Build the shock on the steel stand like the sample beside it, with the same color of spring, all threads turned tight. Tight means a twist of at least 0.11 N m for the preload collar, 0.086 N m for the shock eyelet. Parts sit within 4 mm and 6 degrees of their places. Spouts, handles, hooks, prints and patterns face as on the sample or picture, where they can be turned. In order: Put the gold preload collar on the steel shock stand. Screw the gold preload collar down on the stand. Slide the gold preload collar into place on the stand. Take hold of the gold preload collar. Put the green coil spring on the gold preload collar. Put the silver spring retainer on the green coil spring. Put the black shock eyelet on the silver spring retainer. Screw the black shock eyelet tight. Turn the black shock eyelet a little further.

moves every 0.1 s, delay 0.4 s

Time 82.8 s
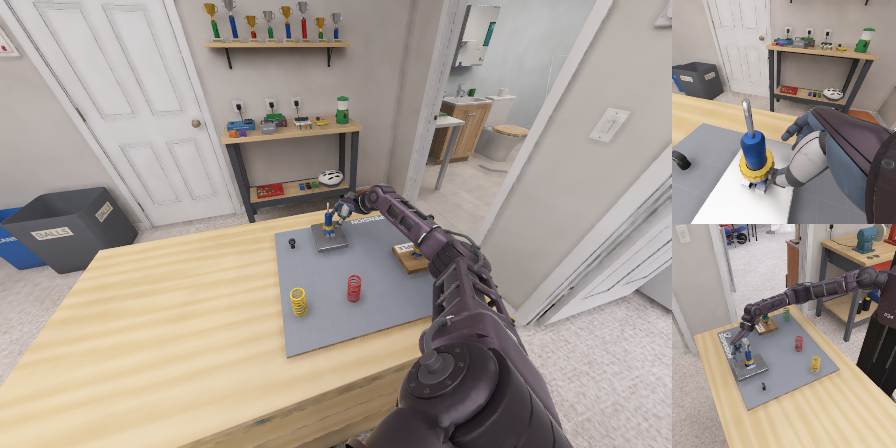C539 R498618397441580488480500598028t507511604i513567605m505537562r492533556l482533550e560588320 E458538

R509500482t503504500
R513499491t498502500
R514499494t496500500i499493500
R514499491i500490500
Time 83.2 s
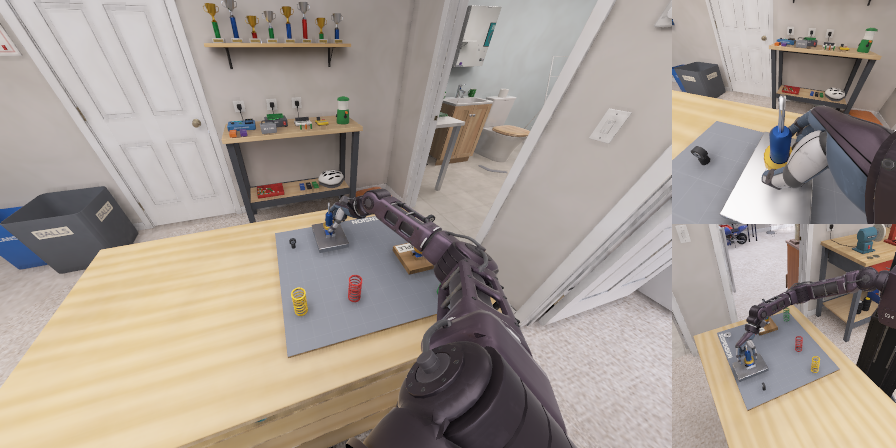C539 R496619391441580488480500598029t516510605i513568605m505537562r492533556l482533550e565587318 E458538

R511499486i500489500
R507500485i501487500
R507499493i502488500
R507499507i503489500
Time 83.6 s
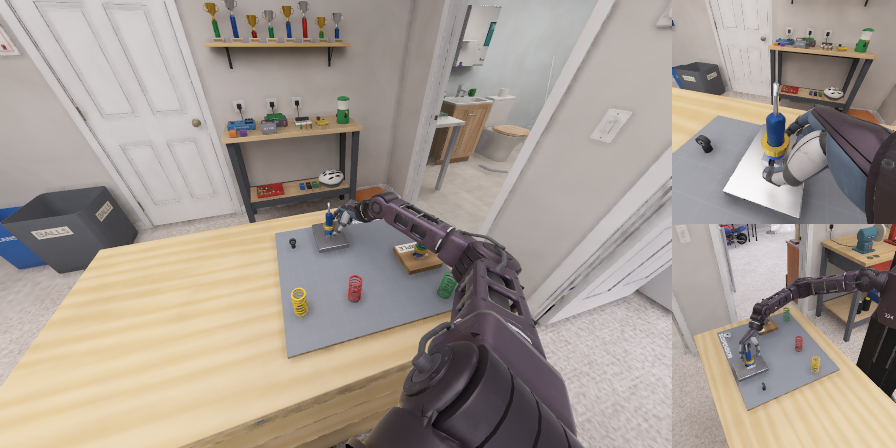C539 R501618388441580489480499598031t513512605i512575605m505537562r492533556l482533550e571584315 E458538

R503499531500500500500i502496500
R494501548i500504500
R484501541i499506500
R480500521
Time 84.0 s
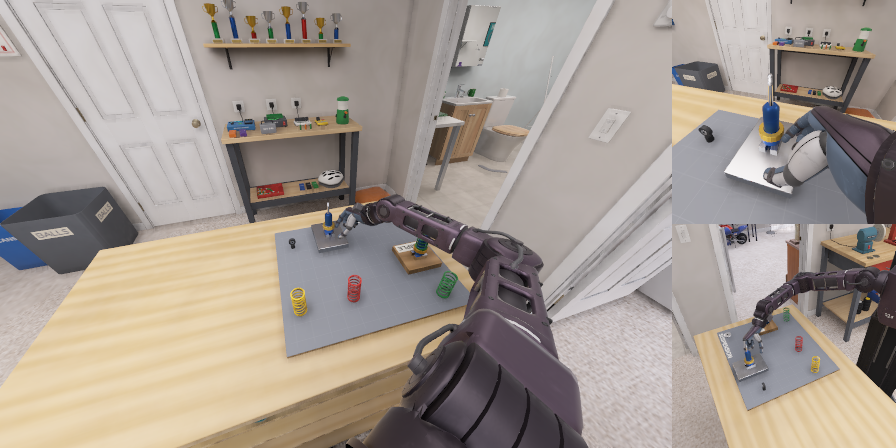C539 R504618387441580489480500598025t513511605i513562605m505536562r492533556l482533550e574581314 E458538

R487499500
R496498488
R496499483
R491499484t505498500
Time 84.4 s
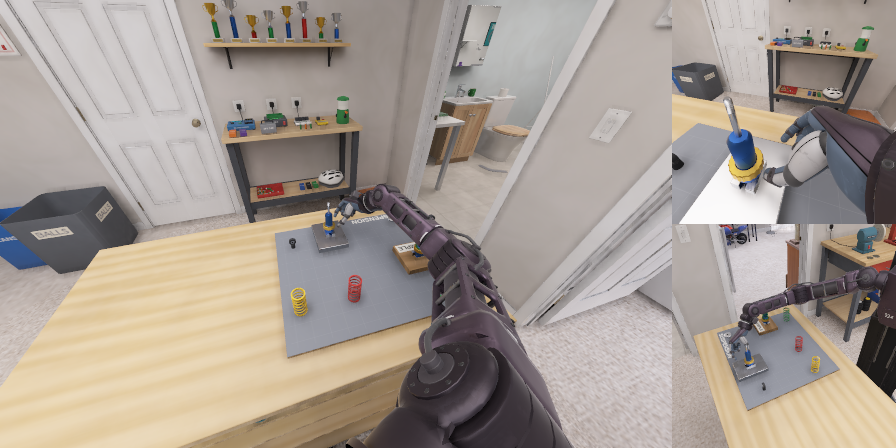C539 R500619401441580488480500598027t512511605i513566605m505537562r492533556l482533550e557588321 E458538

R486500487
R484500490t508500500
R489500485t509503501
R498500478t508506501
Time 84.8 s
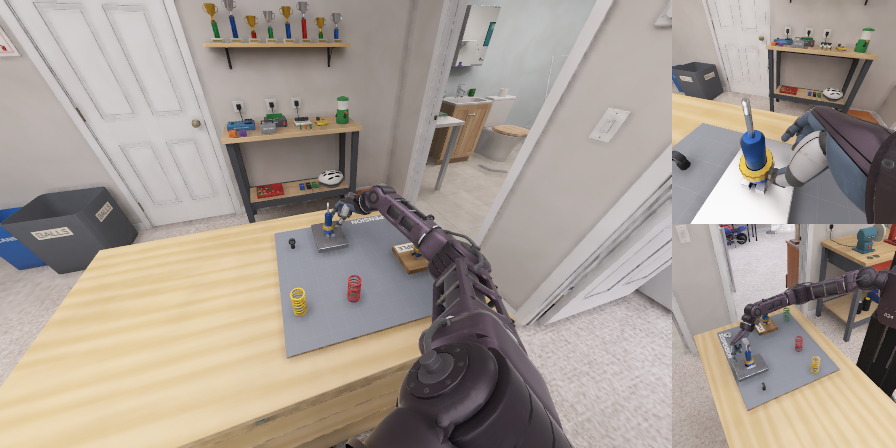C539 R498618397441580488480500598028t507511604i513567605m505537562r492533556l482533550e560588320 E458538

R508500481t505505500
R512499490t499502500
R514499494t496500500
R515499491i500491500
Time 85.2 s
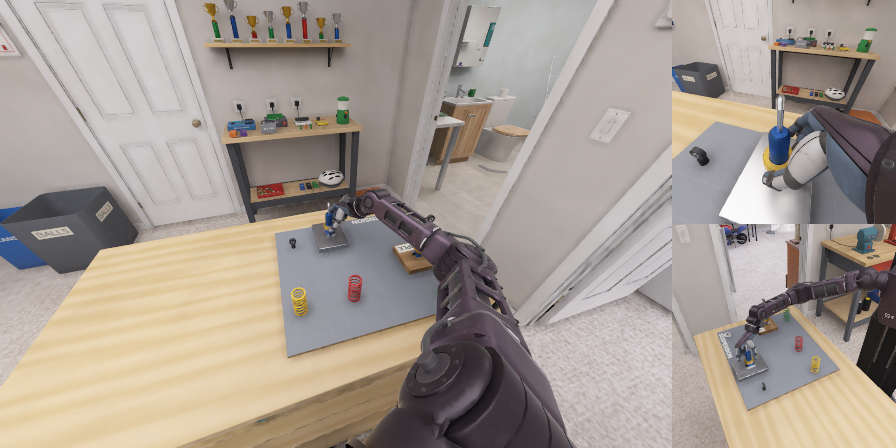C539 R495619391441580489480500598029t515510605i513567605m505537562r492533556l482533550e565588318 E458538

R512499486i501490500
R508499484i501488500
R506499492i502488500
R507499505i502489500
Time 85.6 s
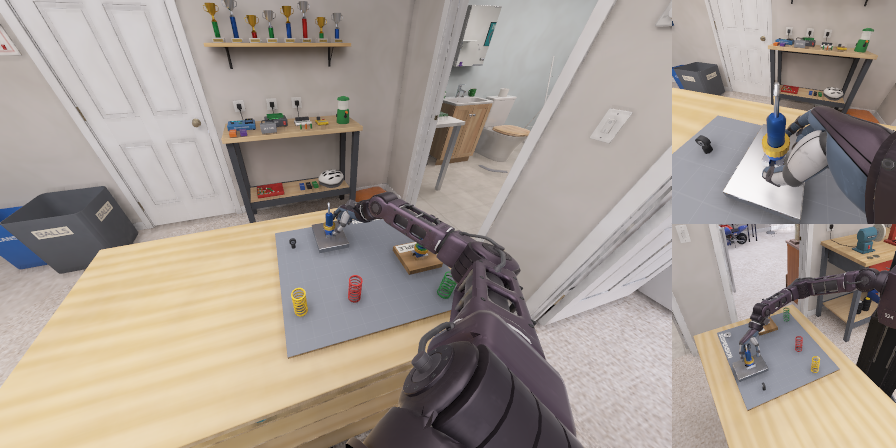C539 R501619388441580489481499598031t513511605i512574605m505537562r492533556l482533550e571584315 E458538

R503500529i502493500
R495501548i500502500
R485500542i499505500
R480499523i499506500
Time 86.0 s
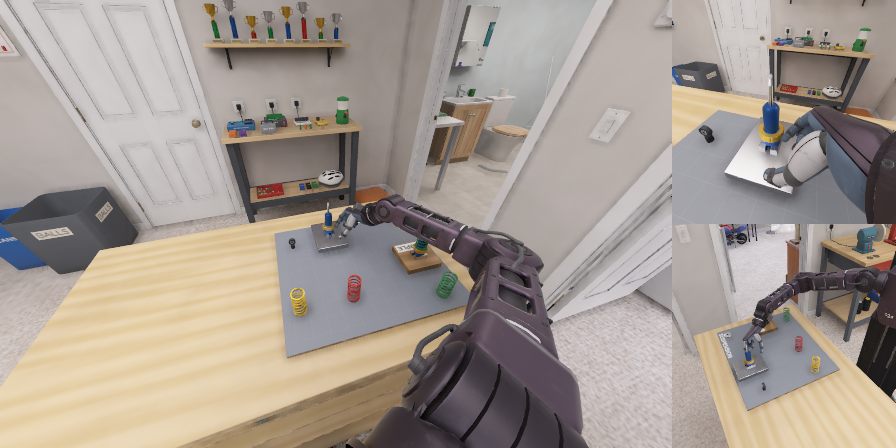C539 R504618387441580489481499598026t513511605i513563605m505537562r492533556l482533550e574581314 E458538

R487499503
R495499490
R496499484t504501500
R491499483t505499500
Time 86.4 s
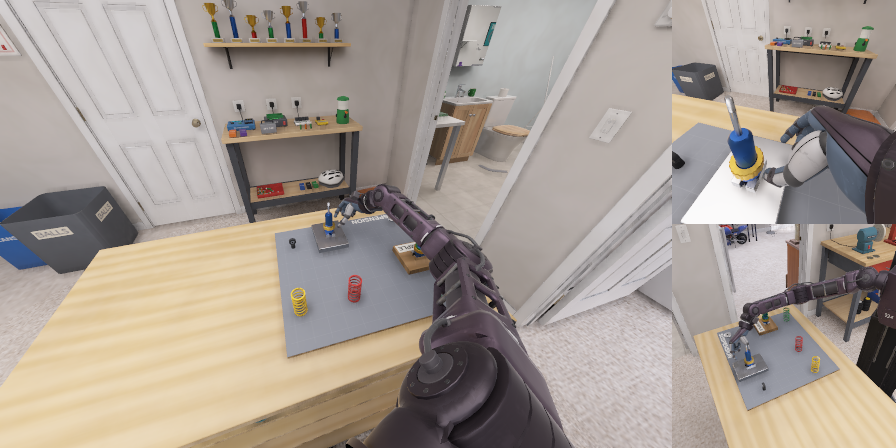C539 R501619401441580488480500598027t512511605i513566605m505537562r492533556l482533550e558588321 E458538

R486499486
R484500490t508499501
R489500486t509503501
R497500478t509506500
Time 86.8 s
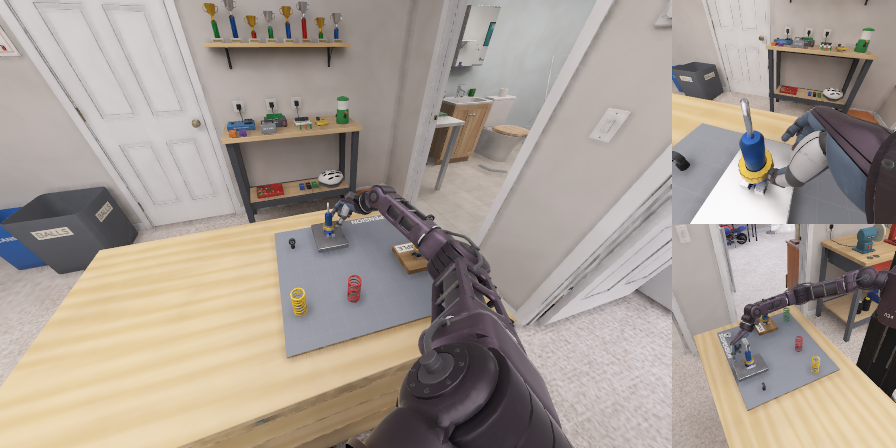C539 R498618397441580488480500598027t507512604i513567605m505537562r492533556l482533550e560588320 E458538

R507500480t506506500
R512499489t499502500
R514499494t496500500
R515499492i500491500
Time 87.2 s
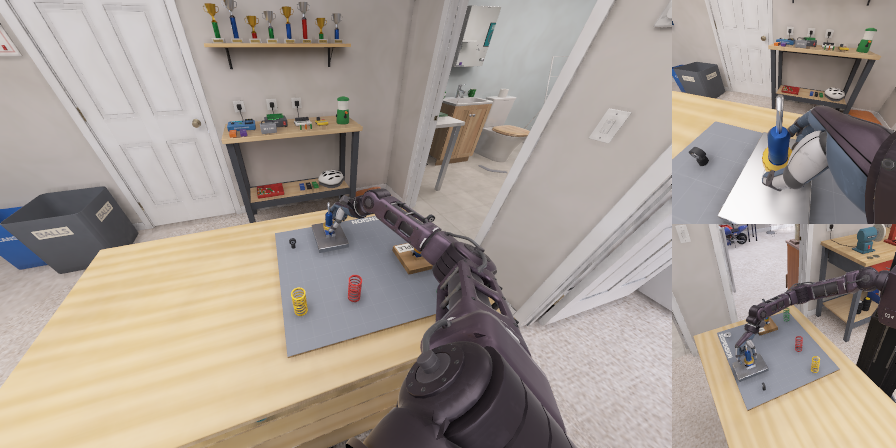C539 R495619391441580489480500598029t515510605i513567605m505537562r492533556l482533550e565588318 E458538

R512499487i501489500
R508499484i501488500
R507499491i502488500
R507500503i502488500
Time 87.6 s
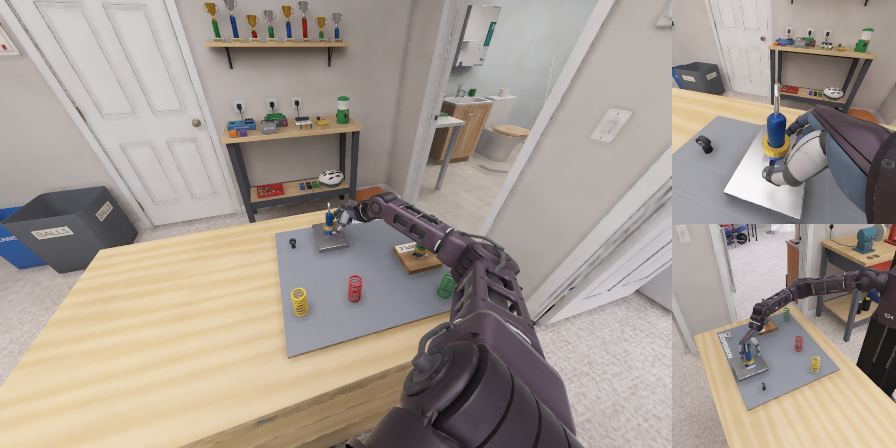C539 R500619388441580489481499598031t514512604i512574605m505537562r492533556l482533550e570585315 E458538

R504500527i502493500e476521509
R496500547i500502500
R485501543i499506500
R479500525
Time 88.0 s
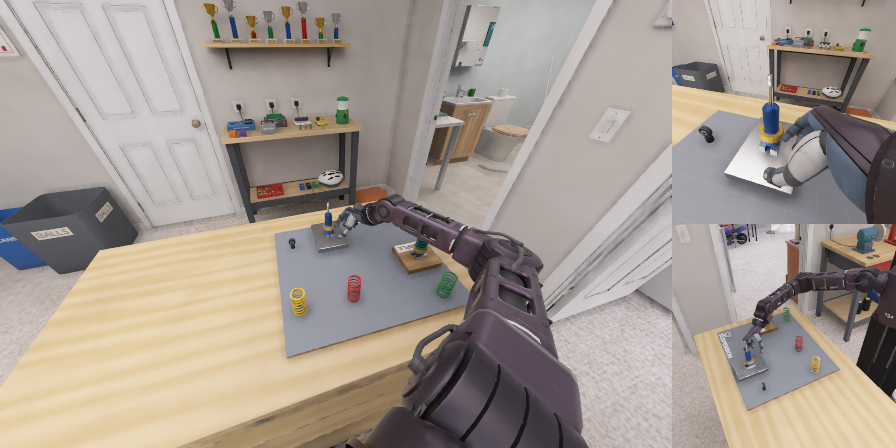C539 R504618386441580489481499598025t513512604i513563605m505537562r492533556l482533550e574581314 E458538

R486499504
R495498490
R496500484
R491500483t505499501
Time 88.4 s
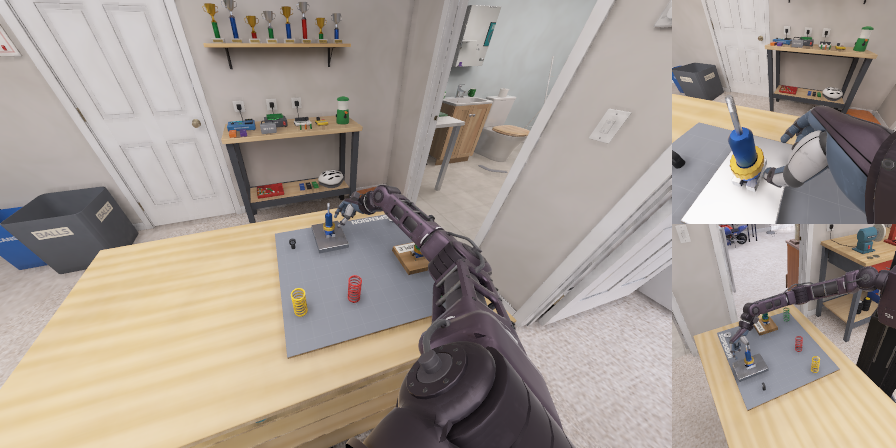C539 R501619401441580488480500598027t512511604i513566605m505537562r492533556l482533550e557589321 E458538

R488500483t506499501
R488500481
R491500485t508503500
hold
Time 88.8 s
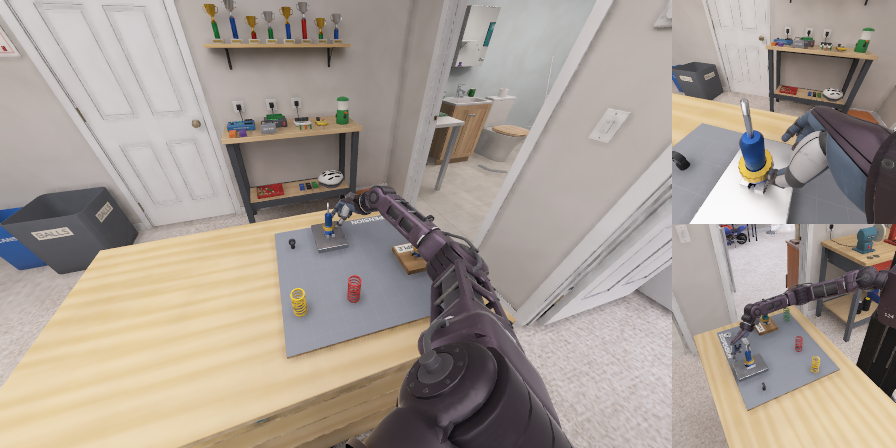C539 R498619397441580488480500598028t508511604i512567605m505537562r492533556l482533550e560589320 E458538

Rt499501500
hold
Rt497500500
hold
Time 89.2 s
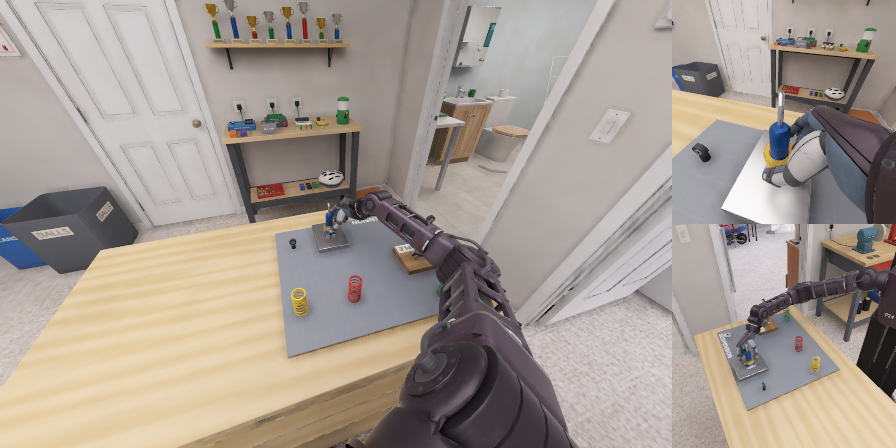C539 R496619392441580488480500598027t516512604i512567605m505537562r492533556l482533550e564589318 E458538

hold
hold
R501499499
hold
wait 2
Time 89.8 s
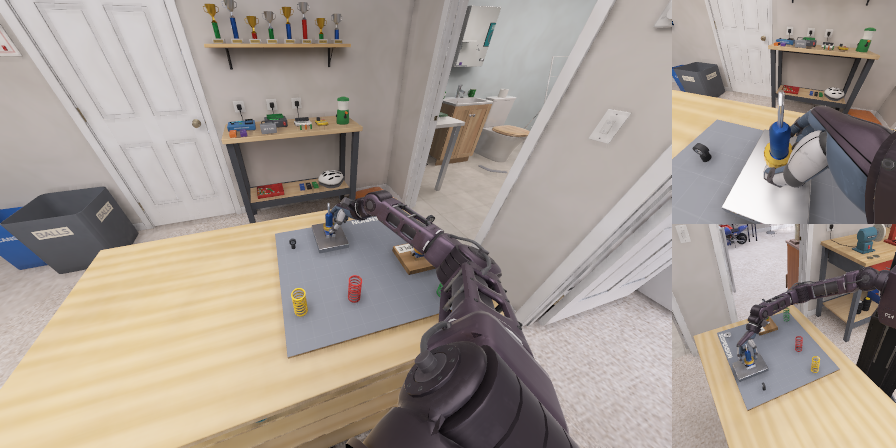C539 R496619392441580488480500598027t513512604i512567605m505537562r492533556l482533550e563589318 E458538

R498500493
R498500488
R504499489
R510499494
R514500494i501493500
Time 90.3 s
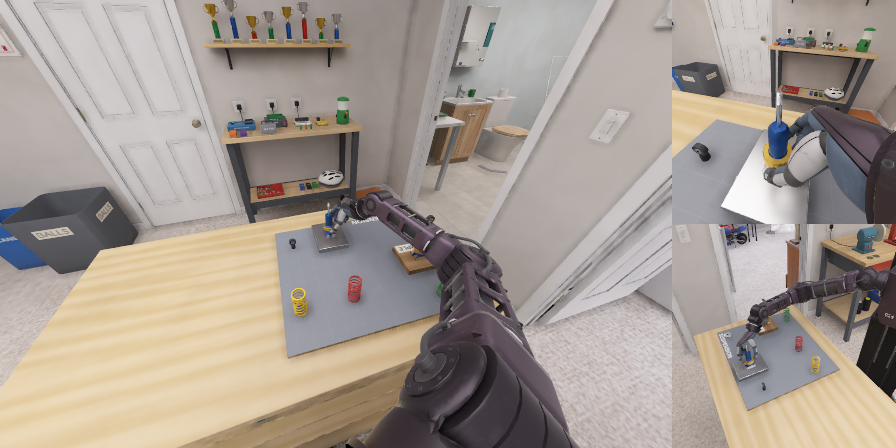C539 R496619392441580488480500598027t513512604i512567605m505537562r492533556l482533550e564589318 E458538

R514500491i501490500
R511499486i501489500
R507499485i501488500
R507500493i502488500
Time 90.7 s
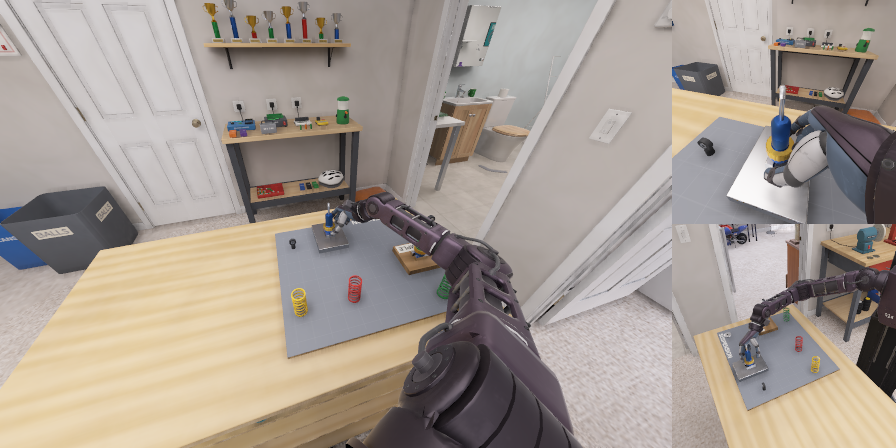C539 R498619389441580489481500598031t513512604i512574605m505537562r492533556l482533550e569587315 E458538

R507500507i503489500
R503500531e471521513
R494500548i500503500e447525524
R483501540i499506500
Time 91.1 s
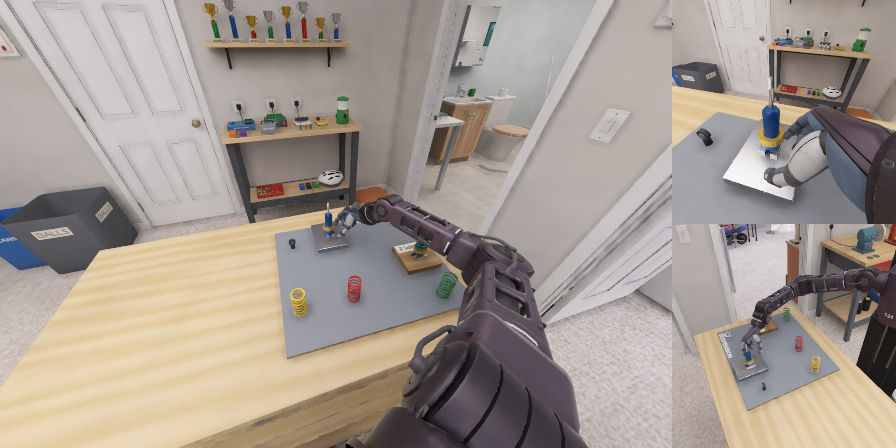C539 R503619385441580489481499598028t513512604i511569605m505537562r492533556l482533550e573583313 E458538

R480499521
R488499500
R495498488
R495500484t505500500
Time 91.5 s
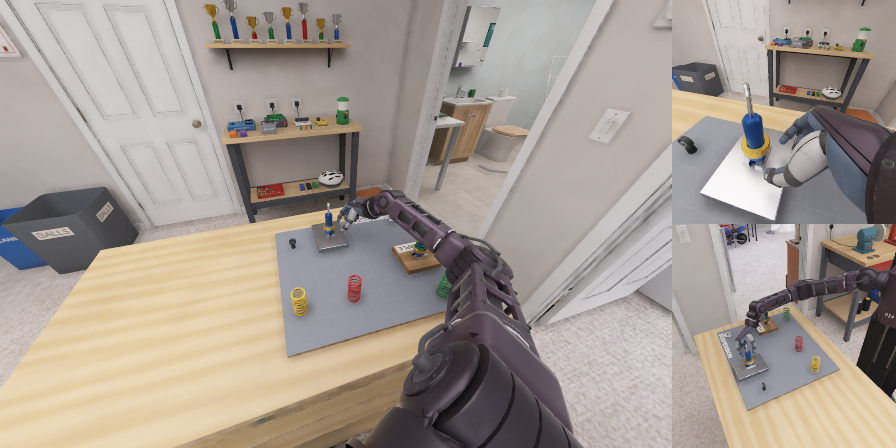C539 R503619398440579488480500598025t513512604i514563605m505537562r492533556l482533550e558590320 E458538

R490500484
R486500488t507499501
R484500490t509500501
R490500485t510504501
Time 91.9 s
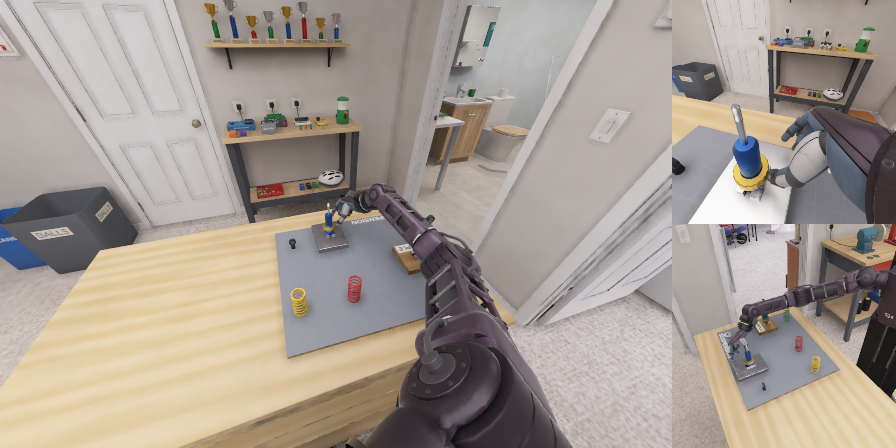C539 R499619399441580488480500598026t508513604i513566605m505537562r492533556l482533550e558590320 E458538

R499500478t508507500
R508499481t504506500
R512499490t498502500
R514499494t496500500
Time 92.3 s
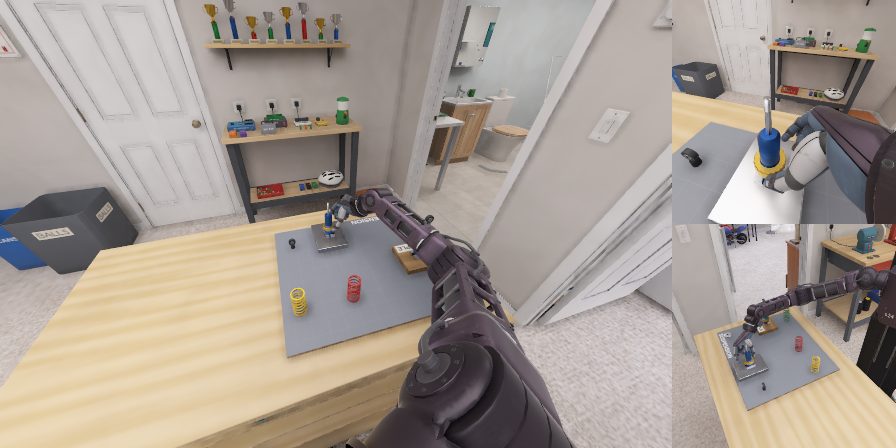C539 R495619395441580488480500598033t511506604i513567605m505537562r492533556l482533550e560591319 E458538

R514499491t496499500i500491500
R512499486i500490500
R507500484i501488500
R507500492i502488500
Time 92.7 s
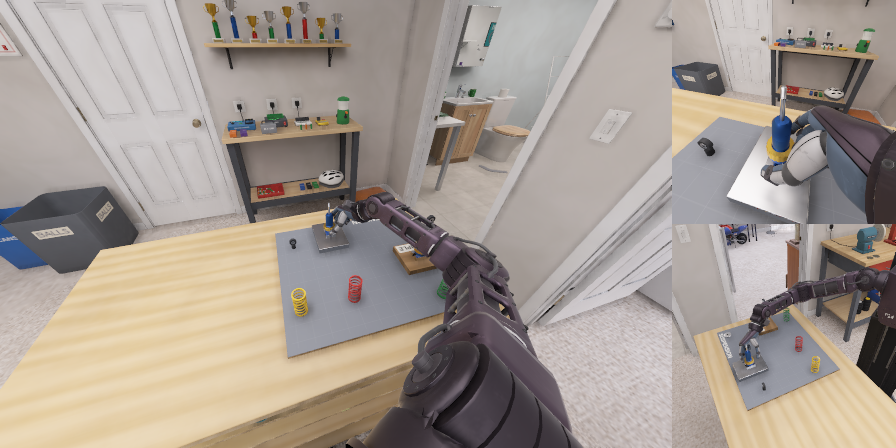C539 R498619389441580489481500598030t516512605i513574605m505537562r492533556l482533550e568589315 E458538

R508500505i503489500
R503500529e473517512
R495500548i500503501e448521525
R484500542i499505501
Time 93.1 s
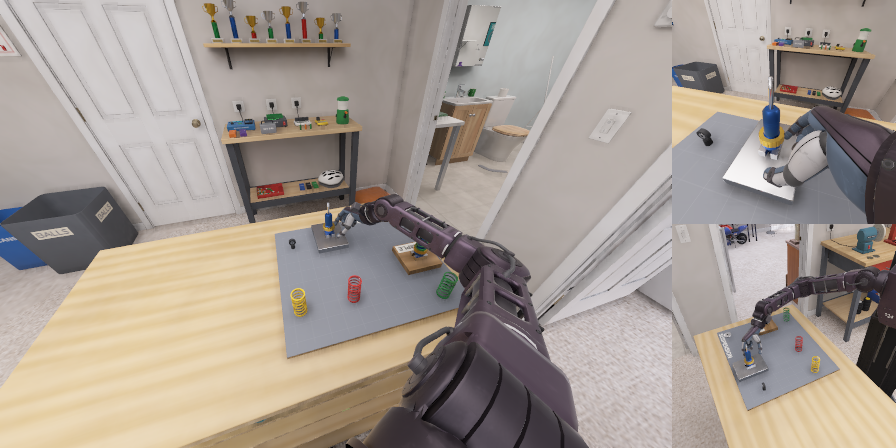C539 R502619385441580489481499598029t513512605i511569605m505537562r492533556l482533550e573585313 E458538

R480499523i499505500
R486499502
R495498489
R495500484
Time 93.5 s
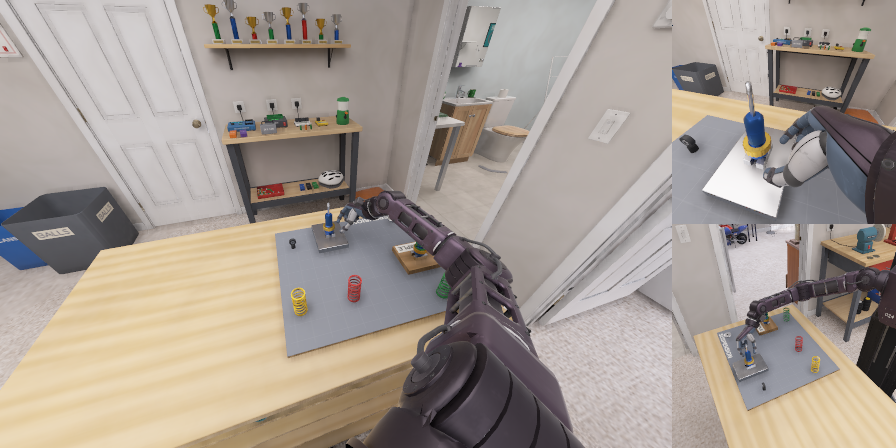C539 R503619398440579488480500598026t513512605i513563606m505537562r492533556l482533550e558591320 E458538

R491501484t506499500
R487500487
R484500490t508501501
R489500486t509504501
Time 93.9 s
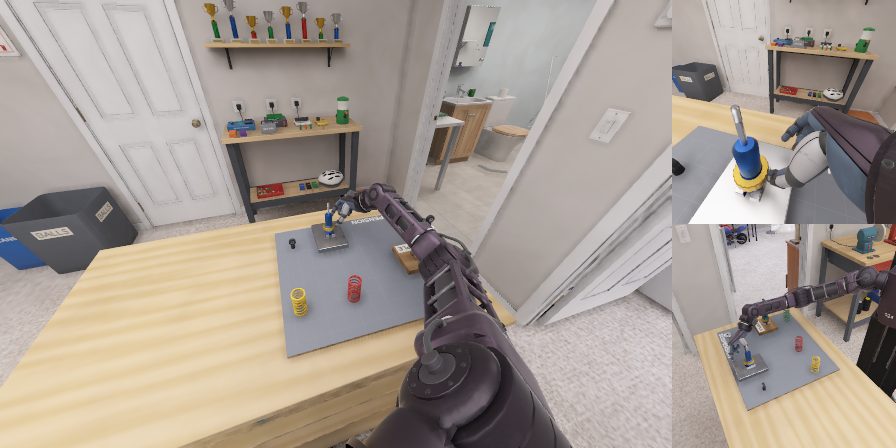C539 R499619399441580488480500598027t509512604i513567605m505537562r492533556l482533550e557591320 E458538

R498500479t508507501
R507500481t505507500
R512499489t498502500
R514499494t496499500
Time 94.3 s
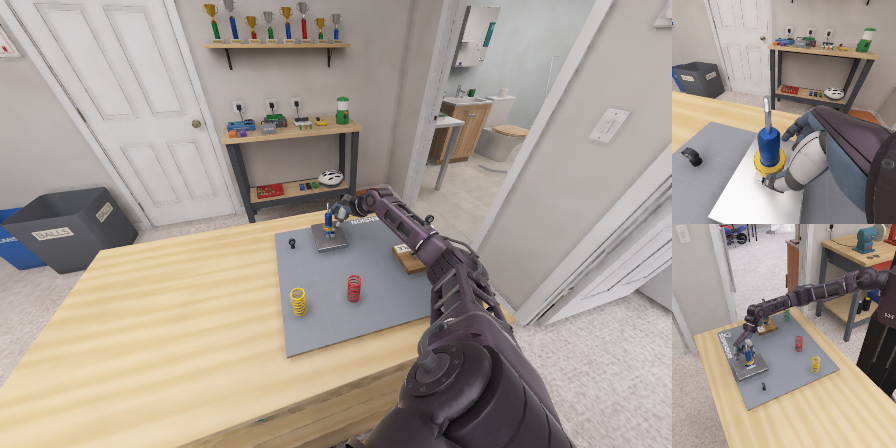C539 R495619395441580488480500598033t511506604i513567605m505537562r492533556l482533550e560592319 E458538

R515499492i500491500
R512499487t498499500i501489500
R508499484i501487500
R507499490i501487500
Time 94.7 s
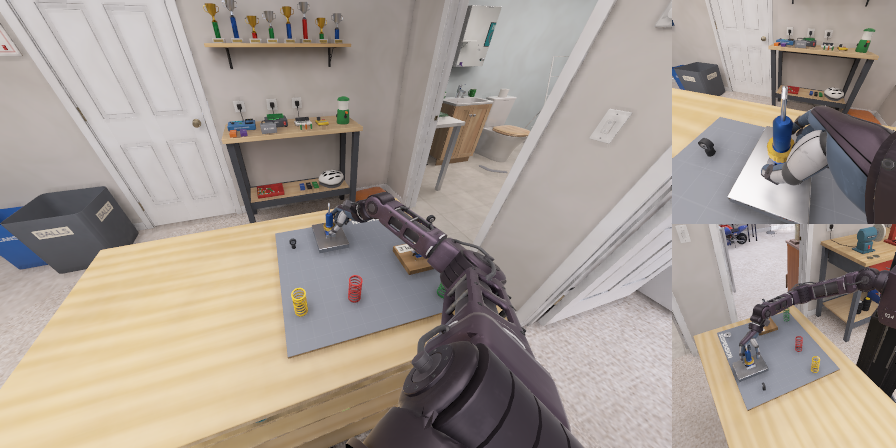C539 R498619389441580489481499598030t516513605i512575605m505537562r492533556l482533550e567590315 E458538

R509499502i502486500
R504499525i502489500e477513510
R496500545i500501500e451518524
R486501544i500506500e446511527
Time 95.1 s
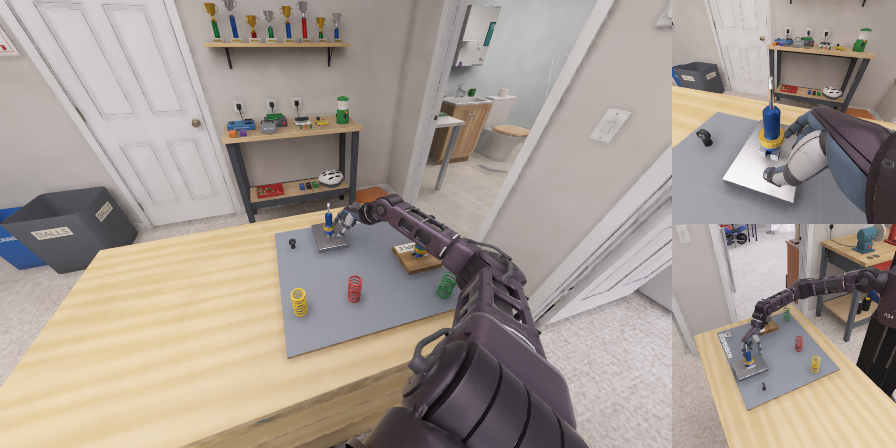C539 R502619386441580489481499598030t513512605i511573605m505537562r492533556l482533550e572587312 E458538

R480500527i499506500
R485499506
R494498491
R496500484t504501500i500501500
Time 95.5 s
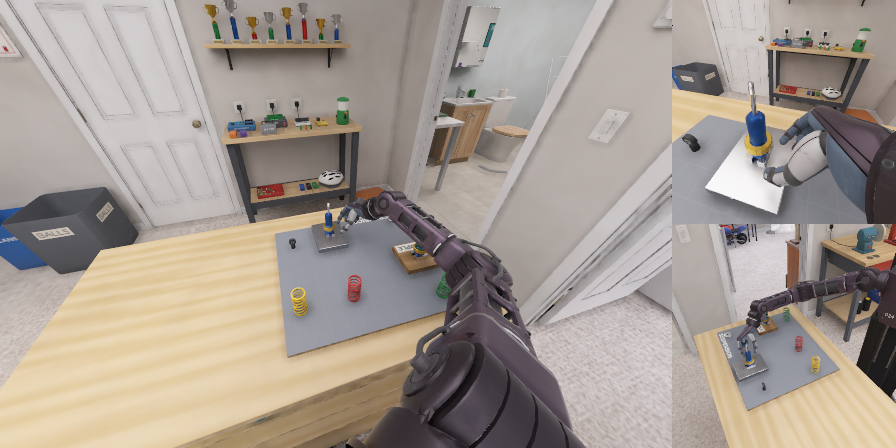C539 R503619397441580488480500598025t513512605i513562605m505537562r492533556l482533550e558592319 E458538

R492500483t505498500
R487500486t507495500
R483501488t510492501
R484502484t514489502
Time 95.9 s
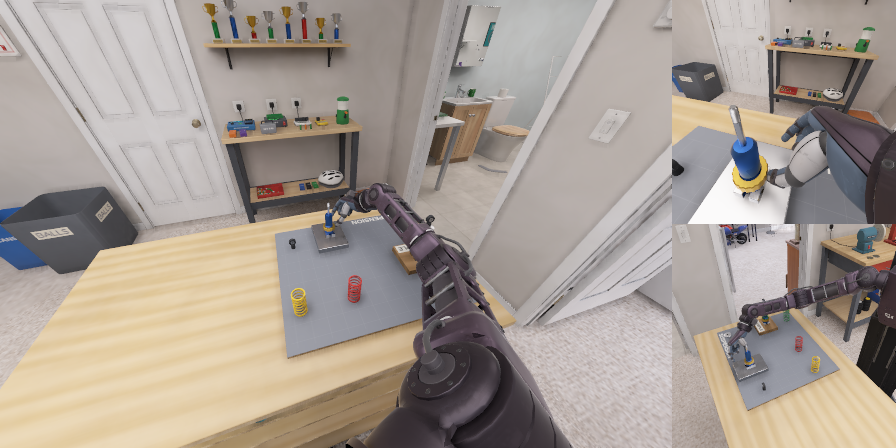C539 R499619400441580488480500598024t508515604i512566605m505537562r492533556l482533550e557592320 E458538

R492501476t515490502
R503500477t514493501
R511499487t507497500
R514499495t496502500
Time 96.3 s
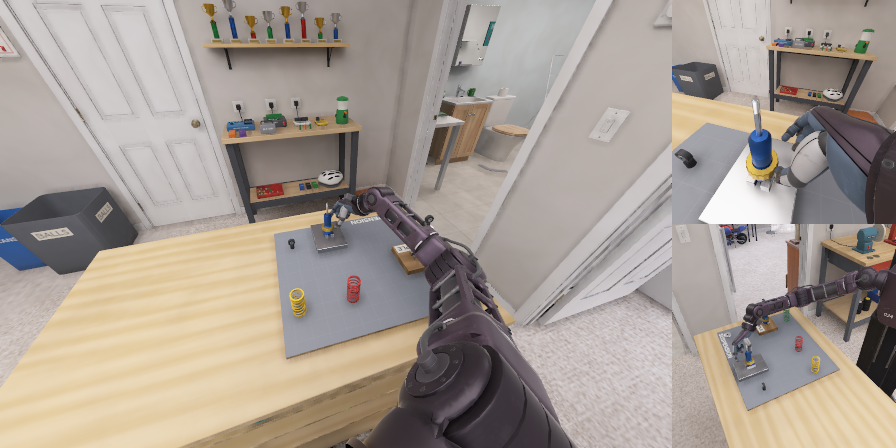C539 R496619395441580488480500598024t506515603i513567605m505537562r492533556l482533550e558593318 E458538

R514499495t493504500
R511500490t494504500
R508499486t497502500
R507499491
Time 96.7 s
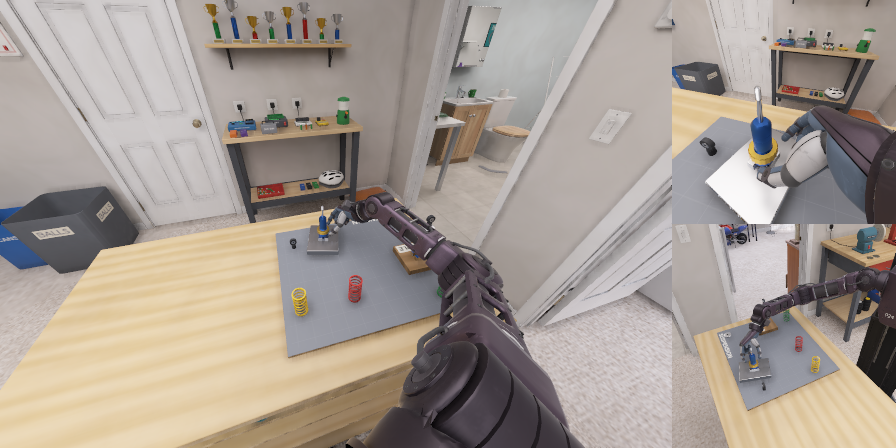C539 R498619389441580489480499598032t520507604i513567605m505537562r492533556l482533550e566592315 E458538

R510499502
R506500522
R498500542
R488500545
